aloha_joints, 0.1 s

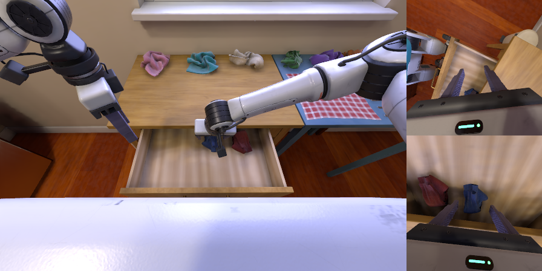R joints 91 16 -117 107 -119 67 -78, 451 -38 764, 34 0 -94, 0 100 0, 95. L joints 88 54 -75 122 98 -102 12, 366 214 945, -3 -1 -100, 83 56 -3, 61. Torso joints 318. Base. Head 0 58. Camera 139 0 1273, 53 0 -85, 0 -100 0
[1.532, 0.945, -1.312, 2.130, 1.707, -1.782, 0.218, 0.48, 1.585, 0.278, -2.035, 1.864, -2.081, 1.167, -1.370, 0.74, 0.318, 0.000, 0.000, 0.000, -0.001, 1.013]

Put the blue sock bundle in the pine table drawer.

[1.532, 0.945, -1.312, 2.130, 1.707, -1.782, 0.218, 0.48, 1.620, 0.289, -2.012, 1.919, -2.051, 1.203, -1.354, 0.74, 0.318, 0.000, 0.000, 0.000, -0.001, 1.013]
